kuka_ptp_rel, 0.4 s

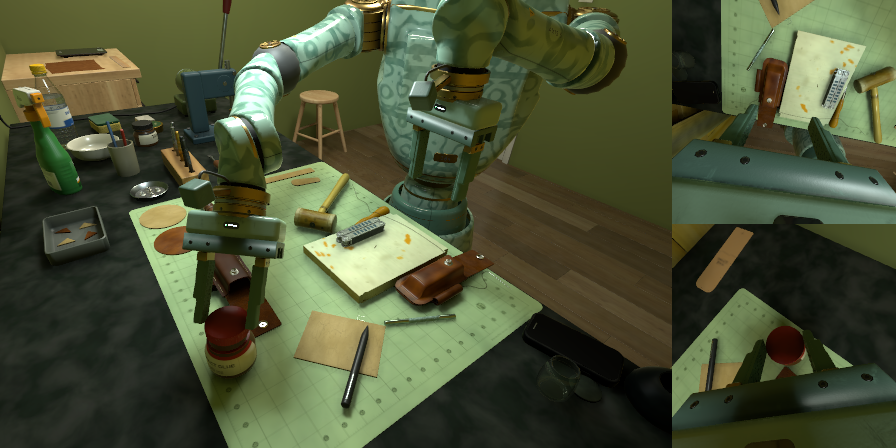R joints 92 30 -82 46 84 -54 -148, 803 -310 82, 63 3 -78, 7 -100 1, 52. L joints 101 -13 -65 47 118 -133 -120, 588 -70 184, 0 -1 -100, -71 -71 0, 72. Torso joints 205. Camera 1078 -140 421, -82 -13 -56, -17 98 3

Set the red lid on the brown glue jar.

R: PTP_REL {A1 0.86, A2 1.23, A3 0.09, A4 2.42, A5 -0.14, A6 -1.60, A7 1.76}
R: GRIP(41.5)
L: PTP_REL {A1 -0.09, A2 0.26, A3 -0.12, A4 0.75, A5 0.25, A6 -0.11, A7 0.53}
